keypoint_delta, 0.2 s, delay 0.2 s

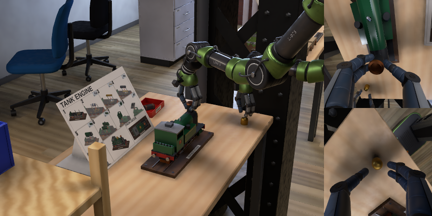R 342 847 1770, 5 99 -13, 38 -14 -91, 42, tips 0 -30 146, 12 29 147, -12 29 147. L 97 751 1624, 9 99 -11, -69 14 71, 17, tips 0 18 145, 12 -17 146, -12 -16 146. Base. Camera 1756, -1 42 91, 100 2 0

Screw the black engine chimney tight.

R500500500501499495498500503t500500500i500500500m500500500 L497500495504499498508500517t500501500i500499500m500499500 B500500500
